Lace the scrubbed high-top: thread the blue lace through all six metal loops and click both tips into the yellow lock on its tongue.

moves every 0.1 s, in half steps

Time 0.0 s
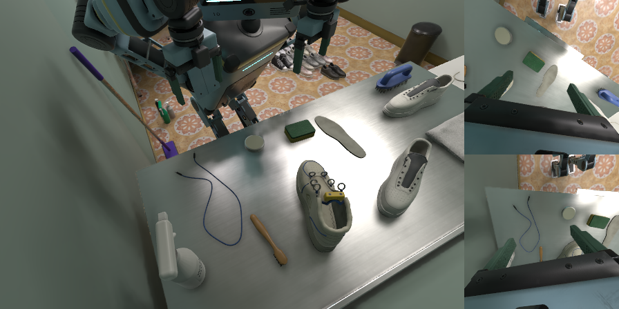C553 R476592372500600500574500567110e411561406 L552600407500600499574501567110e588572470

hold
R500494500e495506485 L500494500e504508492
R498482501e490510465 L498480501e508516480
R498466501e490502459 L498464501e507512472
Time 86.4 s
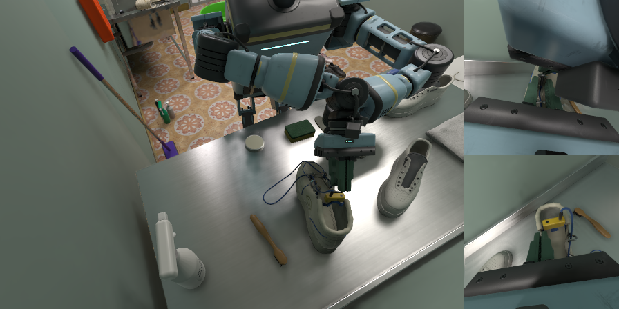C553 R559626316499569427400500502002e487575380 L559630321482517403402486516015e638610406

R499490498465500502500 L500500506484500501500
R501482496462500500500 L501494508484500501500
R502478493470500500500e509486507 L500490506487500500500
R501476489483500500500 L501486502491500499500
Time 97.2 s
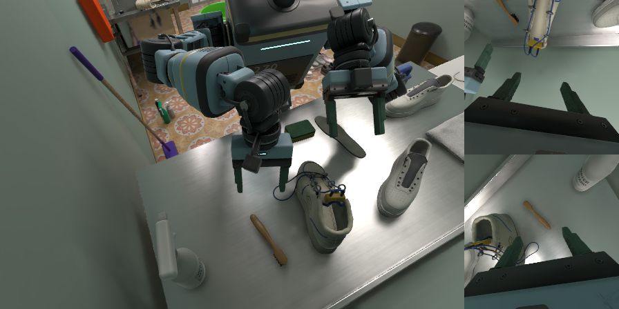C553 R510615313500596474400500502080e456574381 L559594331499556417600500499080e609619397

hold
hold
hold
hold
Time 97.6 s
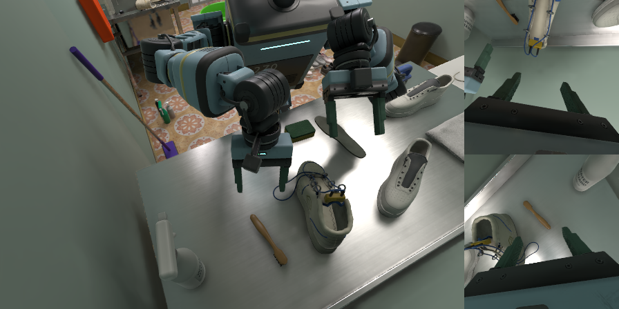C553 R510614313500596474400500502080e456574381 L559594331499556417600500499080e609619397

hold
hold
hold
hold
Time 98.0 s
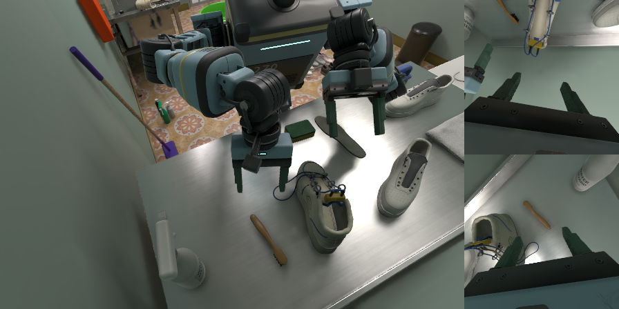C553 R510615313500597474400500502080e456574381 L559594330499556417600500499080e609619397

done
